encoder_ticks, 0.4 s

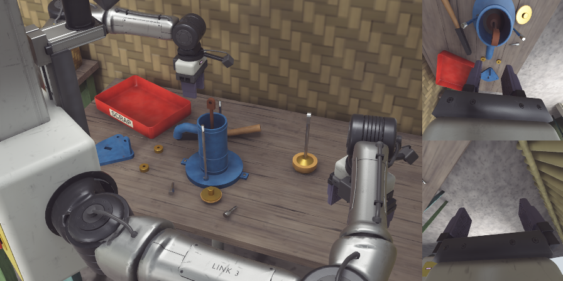R joints 103 71 -93 109 97 -98 39, 461 -401 357, 0 0 -100, 0 -100 0, 94. L joints 96 46 -96 101 94 -87 -4, 535 233 289, 0 0 -100, -86 -51 0, 40. Torso joints 310. Base. Camera -156 -812 1083, 46 64 -62, 80 -60 -4
3222,2851,995,3286,3155,933,2487,94,3142,2569,952,3198,3115,1056,1997,40,310,0,0,2048

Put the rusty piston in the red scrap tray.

3221,2851,995,3287,3155,934,2488,94,3132,2485,965,3116,3117,1052,1999,40,310,0,0,2048
